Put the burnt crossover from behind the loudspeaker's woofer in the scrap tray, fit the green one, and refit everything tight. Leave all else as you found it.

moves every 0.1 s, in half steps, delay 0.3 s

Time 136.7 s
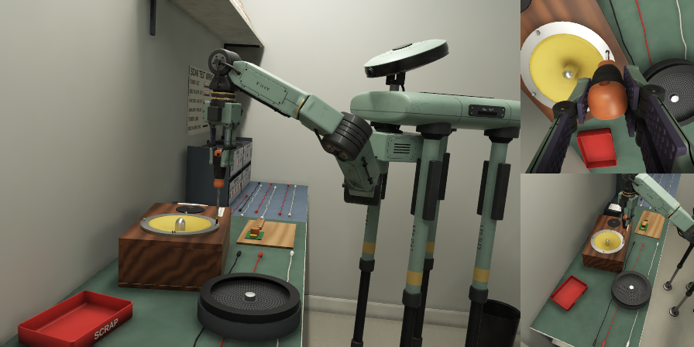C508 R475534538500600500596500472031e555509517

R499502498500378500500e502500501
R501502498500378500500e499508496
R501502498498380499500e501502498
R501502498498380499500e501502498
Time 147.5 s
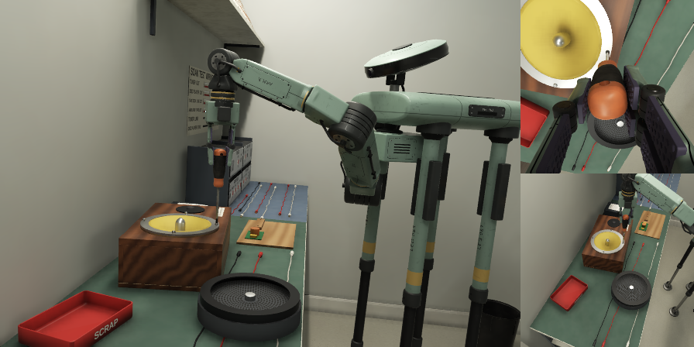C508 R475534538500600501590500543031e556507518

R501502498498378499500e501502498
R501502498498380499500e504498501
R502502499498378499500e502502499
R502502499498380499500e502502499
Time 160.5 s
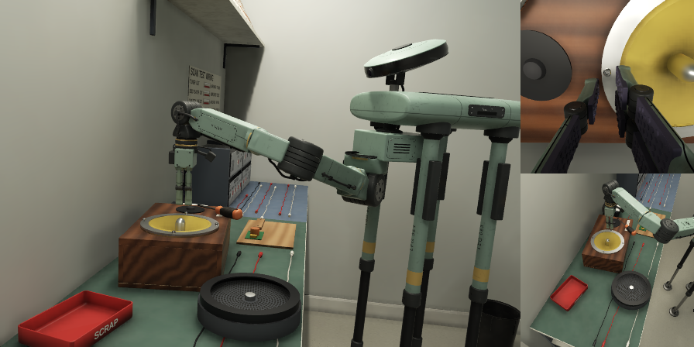C508 R448568562501600501501501400016e527529524

R500516500
R499530502
R499536502
R500530500
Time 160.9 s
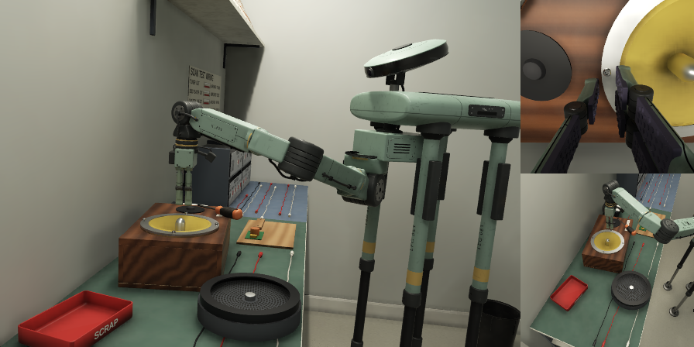C508 R448568562500600500502500400016e527529524

R500518500
hold
hold
R500498500500500500491
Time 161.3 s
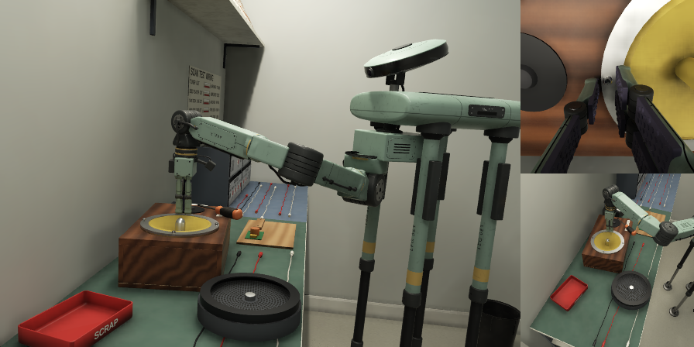C508 R448575562500600500502500400016e527532522

hold
hold
R500500500
hold
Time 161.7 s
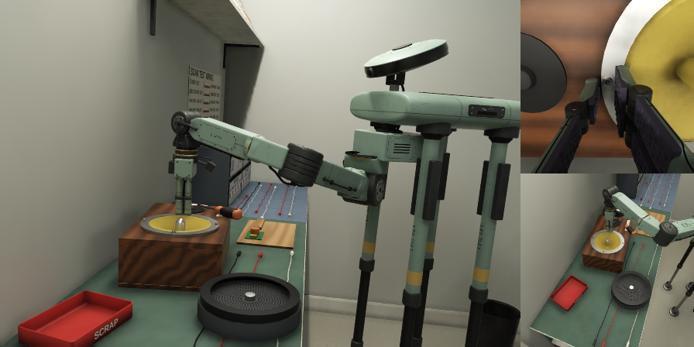C508 R448575562500600500502500400012e527533522

R500500500500500500497
hold
hold
R501500498500454500500
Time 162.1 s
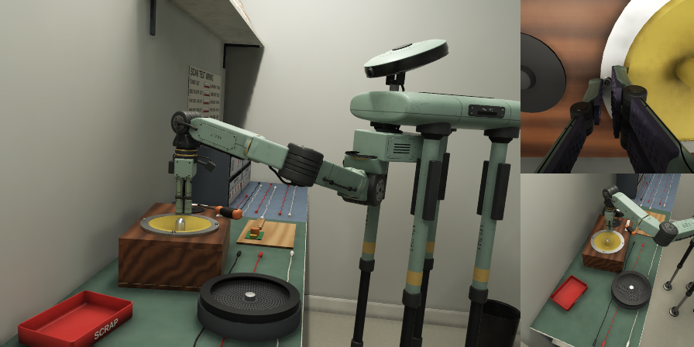C508 R448575562500600500502500400008e527532522

R501500496500406500500
R503500495500382500500
R503500495500380500500
R505500497500382500500
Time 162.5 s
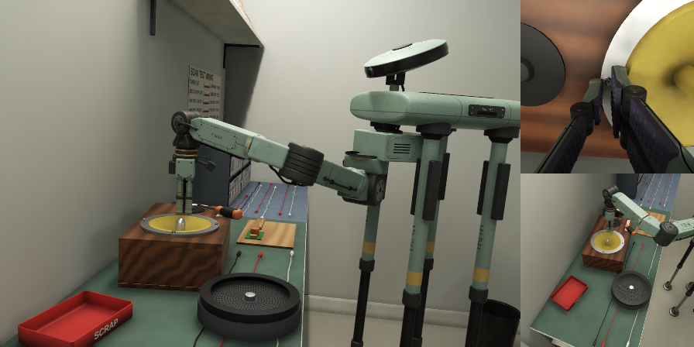C508 R448575562500600500532500405007e528531522

R505500497500380500500
R506500500500382500500
R506500500500380500500
R506500502500378500500
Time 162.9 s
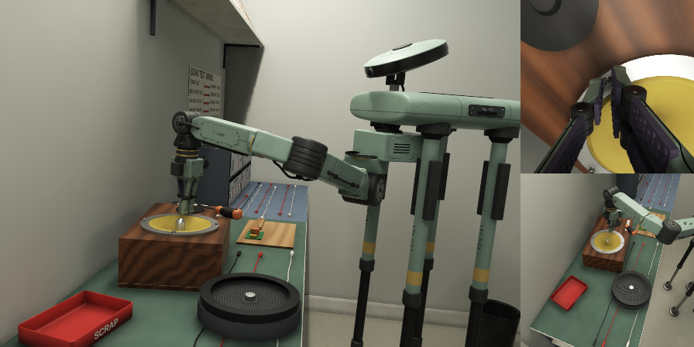C508 R449575561500600500592501461007e530527522

R506500502500382500500e506486502
R505500503500382500500e502494501
R505500505500380500500
R503500505500382500500e500502500
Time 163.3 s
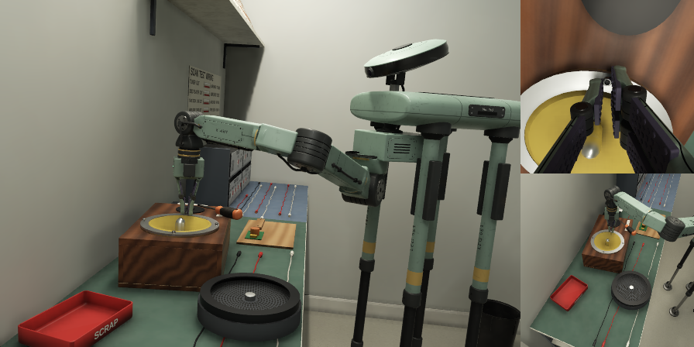C508 R451575561499600500591501542007e532523522

R502500507500382500500
R500500506502380501500e496504501
R500500506500378500500e496504501
R498500506500378500500
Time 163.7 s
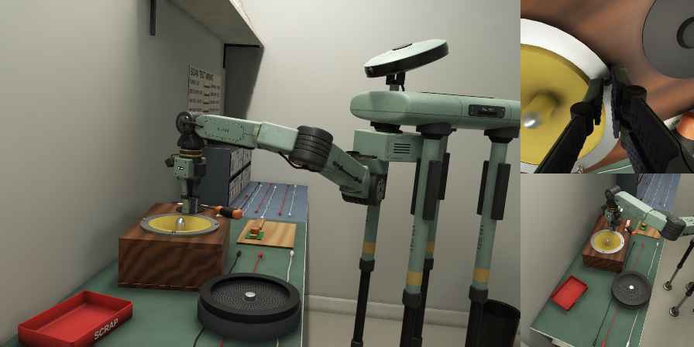C508 R451575562500600499529501596007e532522522

R498500506500380500500e495504503
R497500505502380501500e495502503
R495500503500380500500
R495500503500380500500e493504502
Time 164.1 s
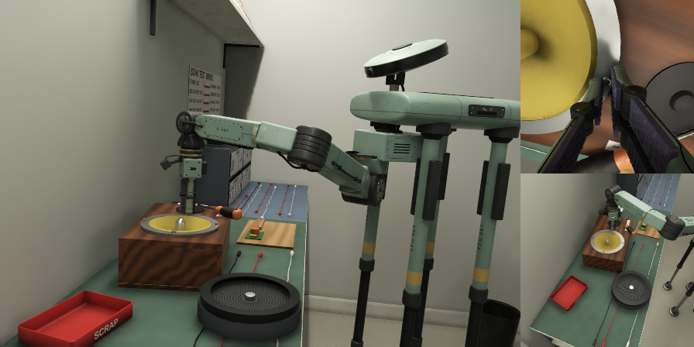C508 R451574563500600499448501585007e532522523

R495500503500382500500
R494500500500380500500e497498505
R494498500500388500500e495504503
R496496501500428500500
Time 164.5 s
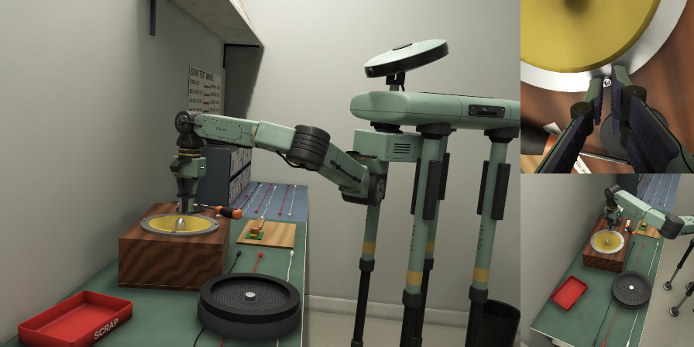C508 R450575564500600500401500517007e531522524

R498496499500472500500
R500496500500494500500
hold
hold
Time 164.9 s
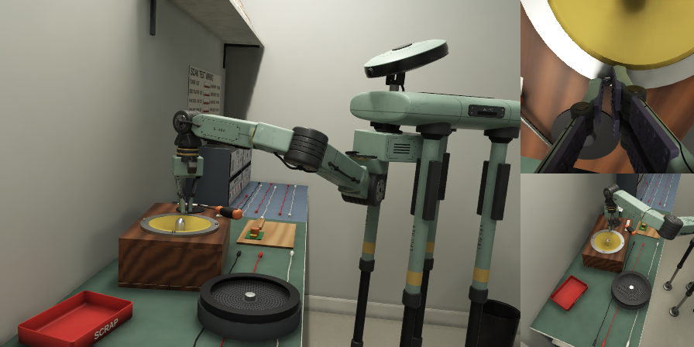C508 R449574564500600500407500464007e530522524

hold
R500482500
R503462503500502500500
R514442518500514500500
R527436538500528500500
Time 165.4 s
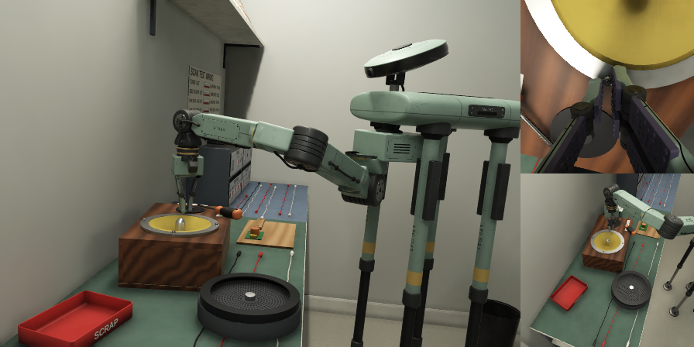C508 R449574564500600500407500464007e530522525

R545454570500550500500e502486507
R563478598500568500500e497498503
R574498611500578500500
R575506614500580500500
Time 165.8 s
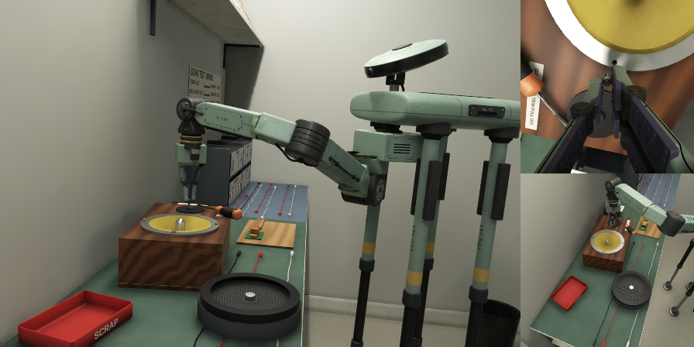C508 R453562569500600500403500477007e531517526

R574516615501582498500
R572528611501578498500
R570540608501576498500
R569548606501574498500e452530533
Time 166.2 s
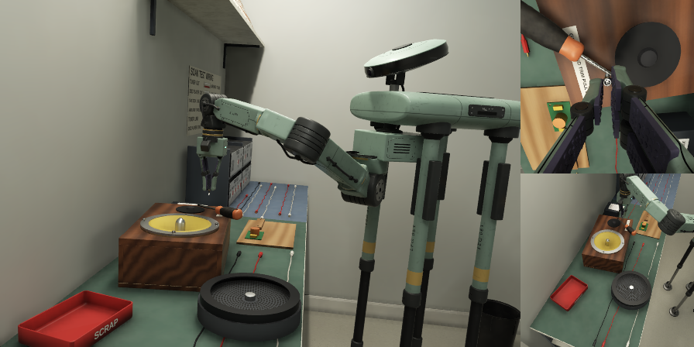C508 R467561591499600499405499530007e528518528

R567558605501574498500e444540539
R564568600501570498500
R562572593502566499500
R560574593502566501500
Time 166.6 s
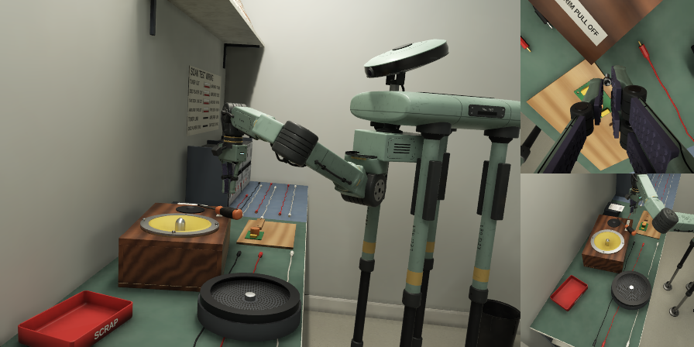C508 R481570614500600499434501575007e519523535

R560574591502564501500
R557572588500562500500
R546556568501548498500
R534540551502536499500
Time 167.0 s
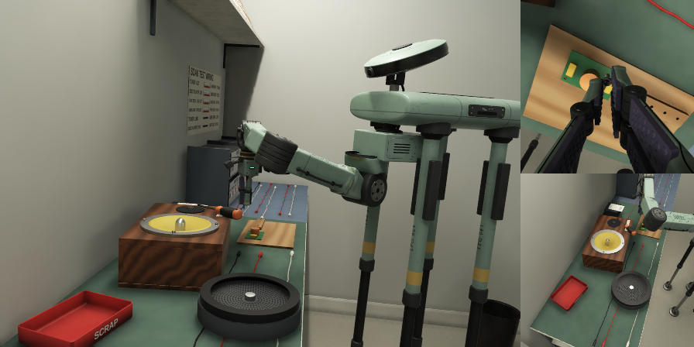C508 R494585633499600499477501597007e507531547

R518520526502518501500
hold
R498500499
R498500499
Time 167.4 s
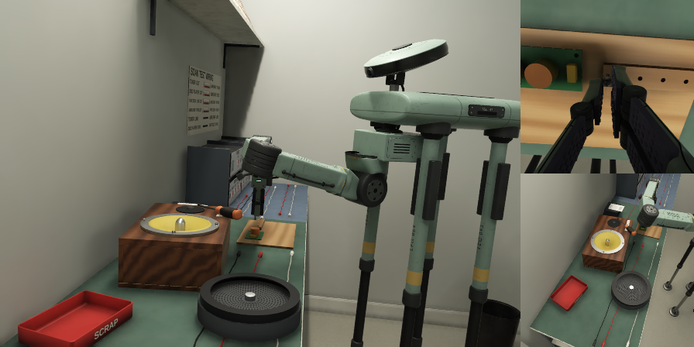C508 R503595646500600500509500600007e501535557

hold
hold
R508510502500502500500
R514522504
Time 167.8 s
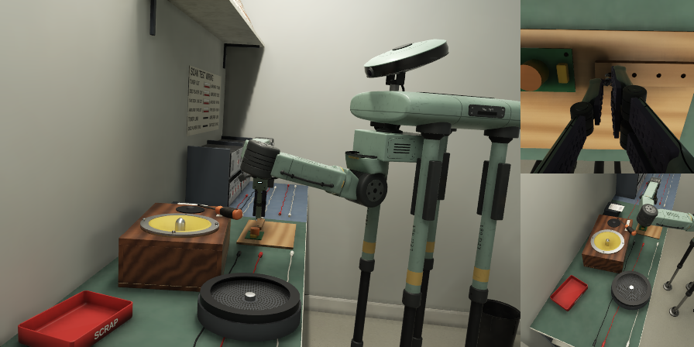C508 R503596647499600500509501600007e501535557

R510526503
R504524501
hold
hold
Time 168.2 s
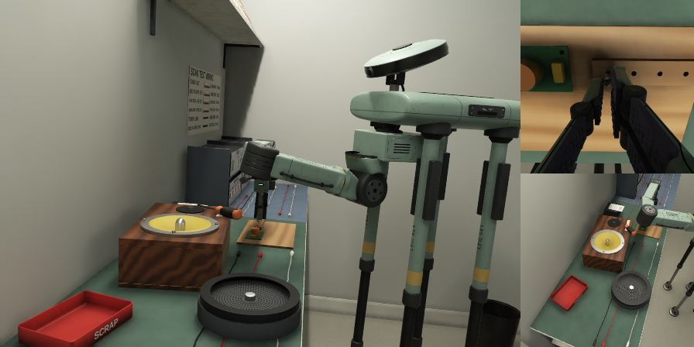C508 R504599647499600499510501600007e501536557

R500500500
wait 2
R500506500
R500510500
R500510500
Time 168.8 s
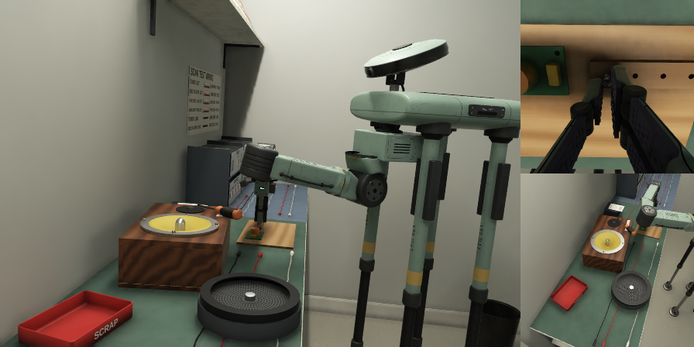C508 R505601647499600500510500600007e501537557

R500506500500500500508
hold
hold
hold
